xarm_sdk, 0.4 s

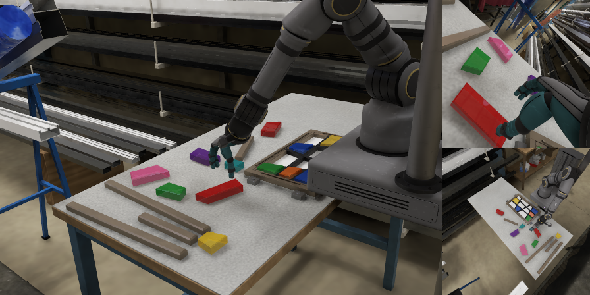R 413 199 60, 1 0 -100, 96 -27 1, 62, tips 12 2 105, 17 76 105, 3 77 105. Base. Camera -272 1011 575, 59 -70 -39, -77 -63 -4
arm.set_servo_cartesian([413.1, 199.0, 60.2, 179.6, -0.1, 74.5])
arm.set_gripper_position(649)
arm.move_thumb(12.5, 2.3, 104.6)
arm.move_index(17.3, 76.1, 105.4)
arm.move_middle(3.4, 76.8, 105.0)
base.move(0.0, 0.0, 0.0)

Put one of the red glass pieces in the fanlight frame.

arm.set_servo_cartesian([397.4, 226.8, 44.6, 180.1, 0.1, 73.8])
arm.set_gripper_position(652)
arm.move_thumb(12.5, 2.6, 104.6)
arm.move_index(17.2, 76.3, 105.4)
arm.move_middle(3.4, 77.0, 105.0)
base.move(0.0, 0.1, 0.0)
